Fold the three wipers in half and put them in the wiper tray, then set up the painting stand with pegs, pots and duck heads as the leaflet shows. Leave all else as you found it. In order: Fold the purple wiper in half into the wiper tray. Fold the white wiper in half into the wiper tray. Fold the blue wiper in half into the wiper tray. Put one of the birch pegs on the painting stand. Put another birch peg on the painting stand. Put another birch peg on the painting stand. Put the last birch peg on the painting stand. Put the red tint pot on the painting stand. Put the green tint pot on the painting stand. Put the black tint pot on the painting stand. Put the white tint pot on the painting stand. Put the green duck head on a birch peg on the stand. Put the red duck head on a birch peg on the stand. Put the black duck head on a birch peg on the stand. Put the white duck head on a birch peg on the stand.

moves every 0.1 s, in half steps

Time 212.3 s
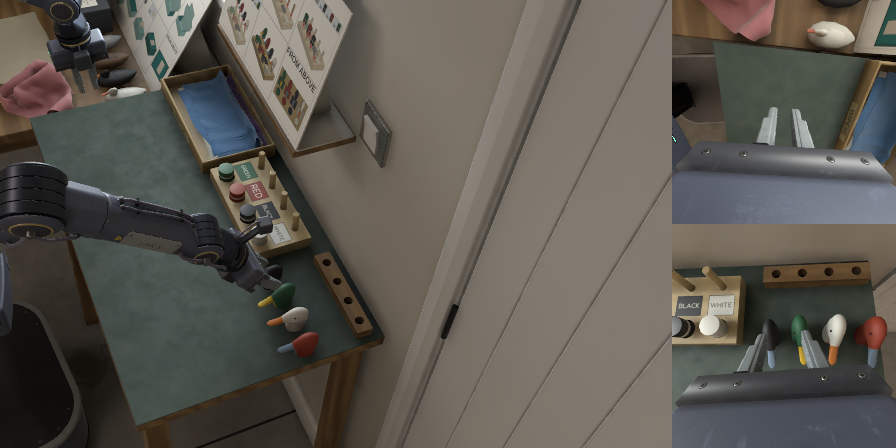C550 R506827480553579530549501413046e418731439 L401814589508600504590491543018e327719579

R521516456505496490500
R518524478503498494500
R516528498
R513528505
R511526507
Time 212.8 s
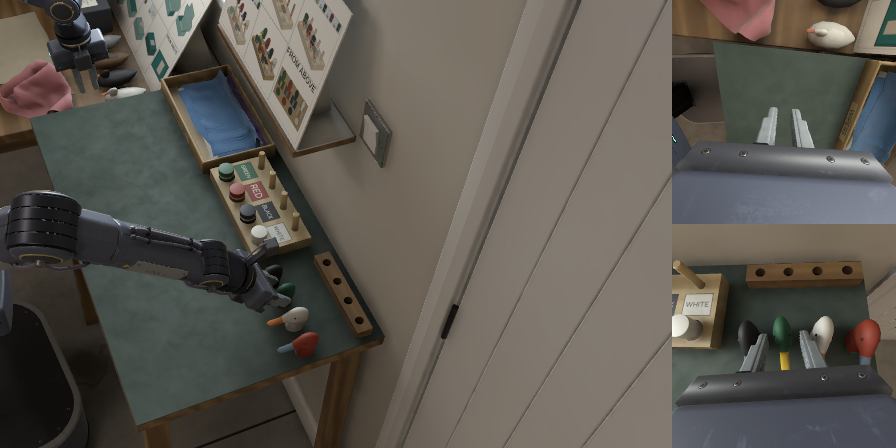C550 R510834476555577533550501414042e422738432 L401814589508600504590491543018e327719579

R511524509
R511518507
R507514507500500500497
R504508504
R502506502
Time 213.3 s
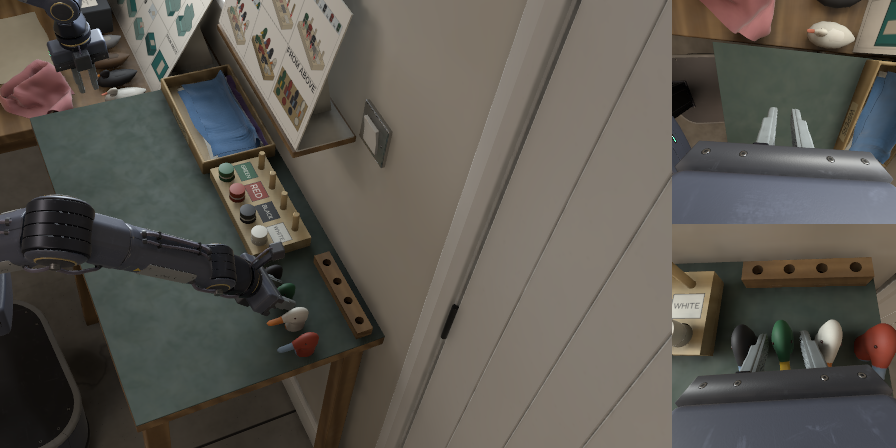C550 R513838478555577533550501413042e426742433 L401814589508600504590491543018e327719579

hold
R500498500
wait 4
R498498500500500500494
hold
hold
hold
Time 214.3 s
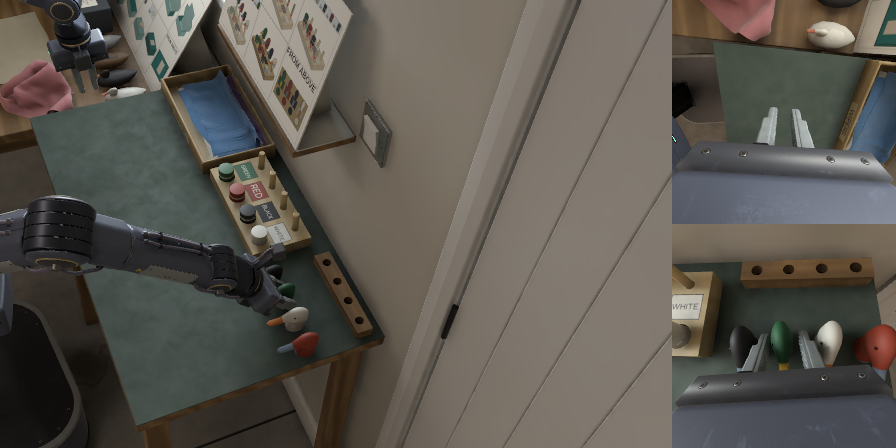C550 R513838478555577533550501413039e427742434 L401814589508600504590491543018e327719579

hold
R498498500500500500494
hold
R498498500500500500494
hold
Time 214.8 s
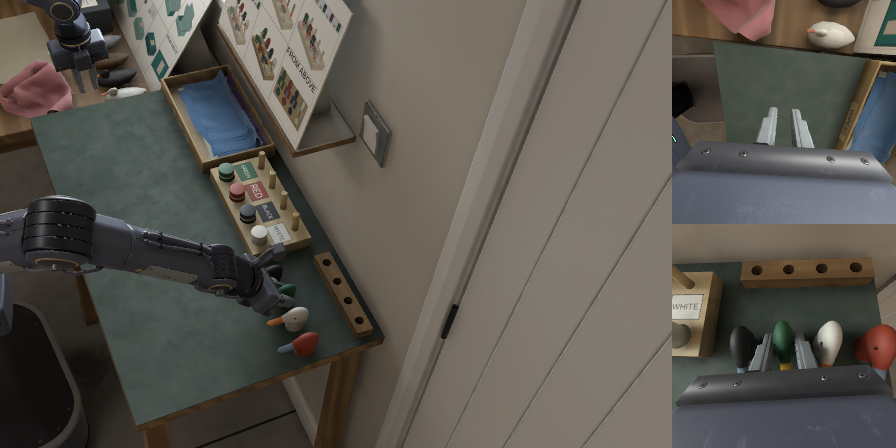C550 R513838478555577533550501413027e427742434 L401814589508600504590491543018e327719579

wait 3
R498492500
R498486500
R496474500500500498500
R498464502
R498454502
